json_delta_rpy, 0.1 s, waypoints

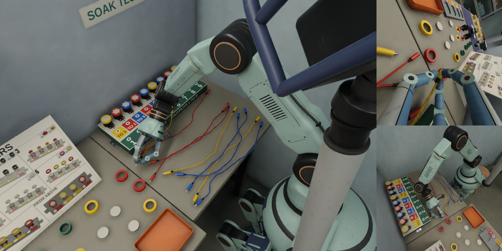R 440 250 61, -16 82 -55, 79 44 43, 6, tips 0 -10 146, 12 7 147, -8 5 145. Base. Camera -1 489 781, 43 -49 -76, -77 -64 -3

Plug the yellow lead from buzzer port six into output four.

{"arm": {"position": {"x": 3.8, "y": -4.6, "z": 6.0}, "rotation": {"roll": -4.8, "pitch": -1.2, "yaw": 0.1}, "grip": 0.00, "thumb": {"thumb_x": -1.0, "thumb_y": 13.9, "thumb_z": -8.0}, "index": {"index_x": -16.1, "index_y": -9.9, "index_z": -10.0}, "middle": {"middle_x": 16.1, "middle_y": -11.6, "middle_z": -11.8}}, "base": {"forward": 0.1, "left": -0.1, "turn_left": 0.0}}
